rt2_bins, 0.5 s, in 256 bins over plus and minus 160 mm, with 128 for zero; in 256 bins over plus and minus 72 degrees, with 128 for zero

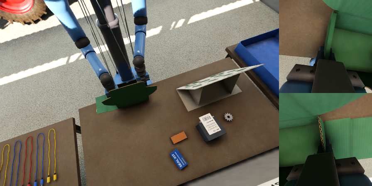R 440 -134 818, 23 -1 -97, -1 -100 1, 6. L 434 101 831, 42 -2 -91, -6 -100 -1, 14. Base. Camera 912 1 1717, -45 5 -89, 31 94 -11

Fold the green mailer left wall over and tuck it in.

0 128 128 128 128 128 128 255 128 128 120 127 127 128 222 128 128 128
